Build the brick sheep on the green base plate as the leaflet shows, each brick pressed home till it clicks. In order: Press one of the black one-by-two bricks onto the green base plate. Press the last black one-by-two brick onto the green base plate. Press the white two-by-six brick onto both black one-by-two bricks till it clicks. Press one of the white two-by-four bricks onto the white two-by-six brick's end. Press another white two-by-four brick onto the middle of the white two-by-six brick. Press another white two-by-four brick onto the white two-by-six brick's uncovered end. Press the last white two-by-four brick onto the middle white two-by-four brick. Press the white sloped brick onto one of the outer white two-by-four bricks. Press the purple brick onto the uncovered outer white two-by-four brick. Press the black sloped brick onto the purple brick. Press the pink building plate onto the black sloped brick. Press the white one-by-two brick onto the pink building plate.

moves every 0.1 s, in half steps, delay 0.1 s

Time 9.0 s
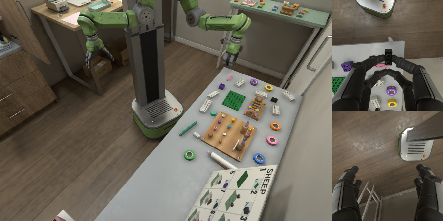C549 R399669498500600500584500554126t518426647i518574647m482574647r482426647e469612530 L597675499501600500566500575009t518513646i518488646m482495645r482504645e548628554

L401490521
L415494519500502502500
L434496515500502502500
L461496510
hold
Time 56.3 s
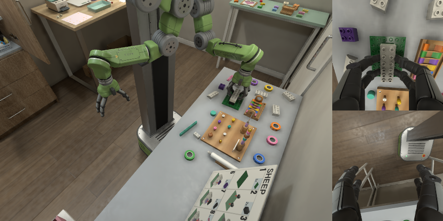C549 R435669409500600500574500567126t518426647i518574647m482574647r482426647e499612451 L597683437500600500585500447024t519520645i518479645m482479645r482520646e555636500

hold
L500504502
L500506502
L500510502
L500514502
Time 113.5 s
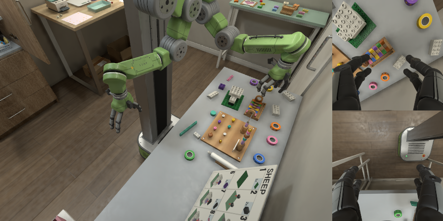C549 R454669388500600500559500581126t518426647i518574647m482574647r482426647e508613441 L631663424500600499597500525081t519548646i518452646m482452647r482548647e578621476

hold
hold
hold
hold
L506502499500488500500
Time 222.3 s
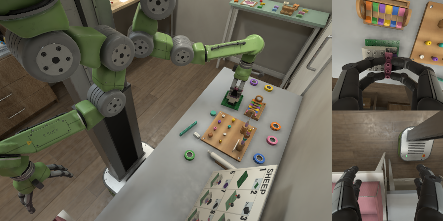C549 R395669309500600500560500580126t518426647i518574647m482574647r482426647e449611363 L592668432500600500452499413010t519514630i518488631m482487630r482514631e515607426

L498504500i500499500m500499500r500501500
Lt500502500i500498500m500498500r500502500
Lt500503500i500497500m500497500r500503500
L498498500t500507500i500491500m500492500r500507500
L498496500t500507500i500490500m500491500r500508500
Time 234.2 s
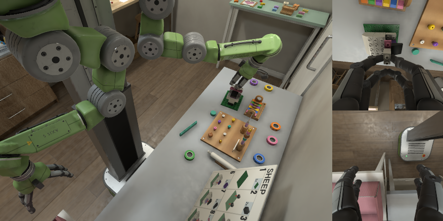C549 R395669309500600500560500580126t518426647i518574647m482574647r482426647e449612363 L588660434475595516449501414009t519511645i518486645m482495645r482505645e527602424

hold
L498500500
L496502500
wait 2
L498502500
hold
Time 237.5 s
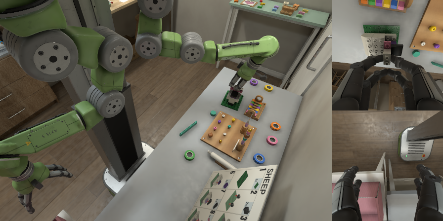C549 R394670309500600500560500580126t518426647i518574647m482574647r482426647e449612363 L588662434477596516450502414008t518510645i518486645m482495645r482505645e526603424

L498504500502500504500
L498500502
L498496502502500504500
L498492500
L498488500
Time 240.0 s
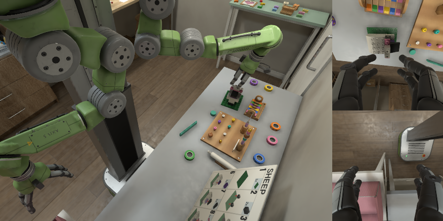C549 R395669309500600500560500580126t518426647i518574647m482574647r482426647e449613363 L589651433485598510450501414050t519533647i518467647m482468646r482532647e522600425

Re500496500 L489468505484500478500e461522508
Re500496500 L491476505488500483500e471518507
L496484504491500487500e479510504
L498492500e490504501
Le498500500
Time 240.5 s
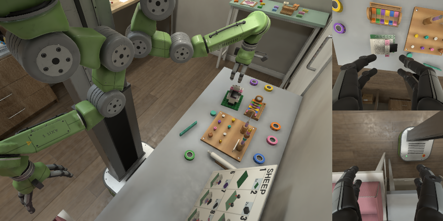C549 R395669309500600500560500580126t518426647i518574647m482574647r482426647e449612363 L588645434500600500450500414050t519533647i518467647m482467646r482533647e514604426

hold
hold
L498498502
hold
hold
hold
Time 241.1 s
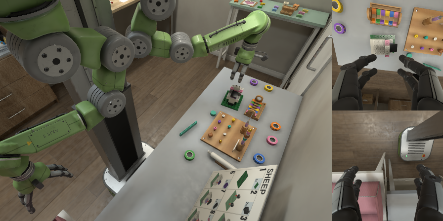C549 R395669309500600500560500580126t518426647i518574647m482574647r482426647e449612363 L588645434500600500450500414050t519533647i518467647m482467646r482533647e514603427

hold
hold
hold
hold
hold
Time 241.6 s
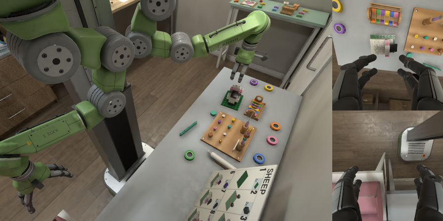C549 R395669309500600500560500580126t518426647i518574647m482574647r482426647e449612363 L588645434500600500450500414050t519533647i518467647m482467646r482533647e514603427

hold
hold
hold
hold
hold
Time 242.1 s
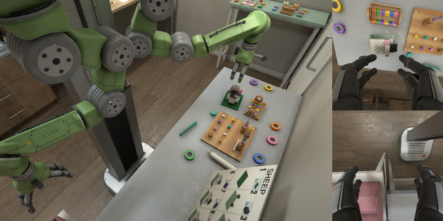C549 R395669309500600500560500580126t518426647i518574647m482574647r482426647e449612363 L588645434500600500450500414050t519533647i518467647m482467646r482533647e514603427

done
